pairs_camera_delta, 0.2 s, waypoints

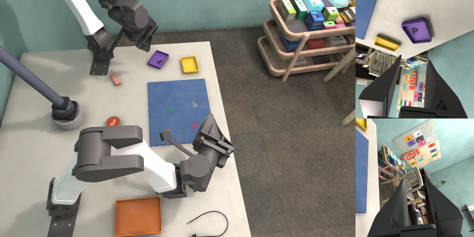R 86 1 794, 41 -80 44, 21 -39 -90, 34. L -122 -262 994, 49 16 86, -54 -72 44, 45. Camera 821, 0 -53 -85

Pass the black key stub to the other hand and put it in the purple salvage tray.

done
